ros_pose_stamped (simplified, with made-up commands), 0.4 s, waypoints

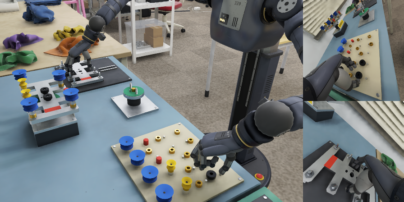R 662 -348 26, 1 0 -100, 100 1 1, 64, tips 15 7 125, 24 86 126, 6 86 125, -10 40 66, -22 40 59. L 544 431 41, 0 0 -100, -58 82 0, 35, tips 15 -22 124, 24 -72 125, 6 -72 125, -10 -40 66, -21 -39 60. Base. Camera 934 791 547, -42 -74 -52, -87 49 1
right_pose: {position: {x: 0.6623, y: -0.3478, z: 0.0262}, orientation: {x: 0.705, y: 0.709, z: 0.002, w: 0.004}}
right_gripper: {position: 0.0637}
right_thumb: {thumb_x: 0.0150, thumb_y: 0.0073, thumb_z: 0.1246}
right_index: {index_x: 0.0237, index_y: 0.0859, index_z: 0.1256}
right_middle: {middle_x: 0.0060, middle_y: 0.0860, middle_z: 0.1255}
right_ring: {ring_x: -0.0103, ring_y: 0.0401, ring_z: 0.0658}
right_little: {little_x: -0.0217, little_y: 0.0396, little_z: 0.0593}
left_pose: {position: {x: 0.5437, y: 0.4306, z: 0.0409}, orientation: {x: -0.302, y: 0.953, z: -0.001, w: 0.000}}
left_gripper: {position: 0.0354}
left_thumb: {thumb_x: 0.0150, thumb_y: -0.0217, thumb_z: 0.1243}
left_index: {index_x: 0.0236, index_y: -0.0725, index_z: 0.1252}
left_middle: {middle_x: 0.0058, middle_y: -0.0718, middle_z: 0.1253}
left_ring: {ring_x: -0.0103, ring_y: -0.0401, ring_z: 0.0661}
left_little: {little_x: -0.0209, little_y: -0.0392, little_z: 0.0597}
base: {forward: 0.0000, left: 0.0000, turn_left: 0.000}

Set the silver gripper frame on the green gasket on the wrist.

right_pose: {position: {x: 0.6625, y: -0.3487, z: 0.0237}, orientation: {x: 0.706, y: 0.709, z: 0.002, w: 0.005}}
right_gripper: {position: 0.0615}
right_thumb: {thumb_x: 0.0150, thumb_y: 0.0083, thumb_z: 0.1246}
right_index: {index_x: 0.0237, index_y: 0.0849, index_z: 0.1256}
right_middle: {middle_x: 0.0060, middle_y: 0.0850, middle_z: 0.1255}
right_ring: {ring_x: -0.0093, ring_y: 0.0401, ring_z: 0.0658}
right_little: {little_x: -0.0207, little_y: 0.0386, little_z: 0.0593}
left_pose: {position: {x: 0.5437, y: 0.4308, z: 0.0408}, orientation: {x: -0.302, y: 0.953, z: -0.001, w: 0.000}}
left_gripper: {position: 0.0358}
left_thumb: {thumb_x: 0.0151, thumb_y: -0.0216, thumb_z: 0.1243}
left_index: {index_x: 0.0236, index_y: -0.0727, index_z: 0.1251}
left_middle: {middle_x: 0.0058, middle_y: -0.0720, middle_z: 0.1254}
left_ring: {ring_x: -0.0104, ring_y: -0.0402, ring_z: 0.0660}
left_little: {little_x: -0.0204, little_y: -0.0392, little_z: 0.0597}
base: {forward: -0.0001, left: 0.0000, turn_left: 0.000}
